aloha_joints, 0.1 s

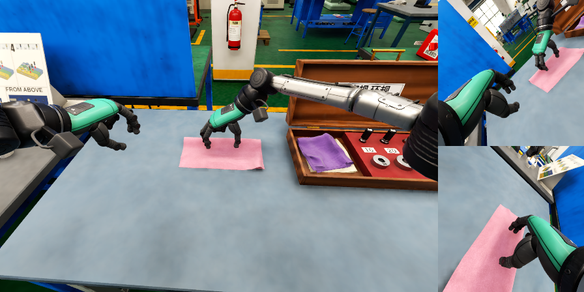R joints 96 16 -101 59 127 -57 -60, 579 31 36, 0 0 -100, -1 100 0, 70, tips 15 4 124, 24 89 125, 6 89 125, -10 40 66, -21 39 59. L joints 58 96 -53 138 55 -36 43, 466 244 153, 33 -11 -94, -89 31 -34, 29, tips 15 -25 124, 24 -69 125, 6 -69 125, -10 -41 66, -22 -40 59. Torso joints 230. Base. Head 4 36. Camera 149 6 444, 72 6 -70, 7 -100 -1
[1.017, 1.679, -0.918, 2.412, 0.965, -0.635, 0.753, 0.30, 0.015, -0.025, 0.124, 0.024, -0.069, 0.125, 0.006, -0.069, 0.125, -0.010, -0.041, 0.066, -0.022, -0.040, 0.059, 1.681, 0.274, -1.767, 1.031, 2.211, -0.988, -1.047, 0.73, 0.015, 0.004, 0.124, 0.024, 0.089, 0.125, 0.006, 0.089, 0.125, -0.010, 0.040, 0.066, -0.021, 0.039, 0.059, 0.230, 0.000, 0.000, 0.000, 0.071, 0.628]

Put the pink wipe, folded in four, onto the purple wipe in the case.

[1.021, 1.681, -0.913, 2.413, 0.973, -0.638, 0.749, 0.30, 0.015, -0.024, 0.125, 0.024, -0.069, 0.125, 0.006, -0.069, 0.126, -0.010, -0.041, 0.066, -0.021, -0.040, 0.059, 1.674, 0.269, -1.779, 1.020, 2.219, -0.978, -1.061, 0.73, 0.015, 0.004, 0.124, 0.023, 0.089, 0.125, 0.006, 0.089, 0.125, -0.010, 0.040, 0.066, -0.021, 0.039, 0.059, 0.228, 0.000, 0.000, 0.000, 0.070, 0.627]
